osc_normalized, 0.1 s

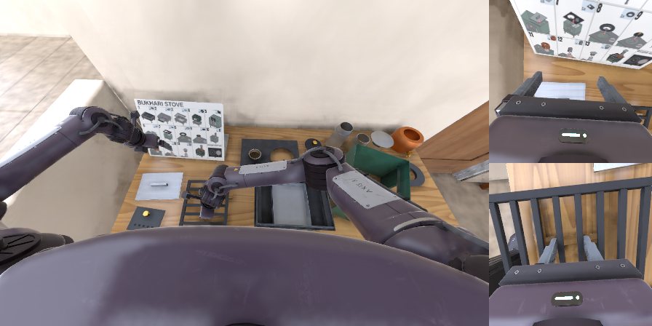R 296 187 58, -1 34 -94, 100 3 0, 50. L 528 419 181, 35 0 -94, 2 -100 1, 110. Base. Camera 123 7 775, 50 2 -87, 4 -100 0

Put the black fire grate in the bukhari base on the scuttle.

[0.000, 0.000, 0.000, 0.000, 0.000, 0.000, 0.30, 0.000, 0.000, 0.000, 0.000, 0.000, 0.000, -1.00, 0.000, 0.000, 0.000]
